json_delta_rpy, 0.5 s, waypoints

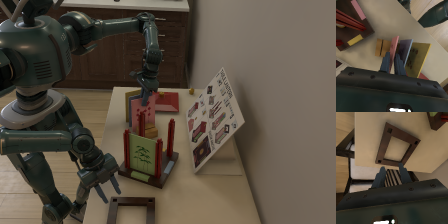R 554 -245 126, 38 6 -93, 39 89 22, 36. L 382 211 157, -11 -21 -97, -83 56 -3, 13. Base. Camera 981 -742 895, -37 73 -57, 88 48 5

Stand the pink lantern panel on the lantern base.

{"left": {"position": {"x": -0.4, "y": -0.8, "z": -7.5}, "rotation": {"roll": -0.4, "pitch": 0.2, "yaw": 0.0}, "grip": 0.00}, "base": {"forward": -0.1, "left": 0.0, "turn_left": 0.0}}
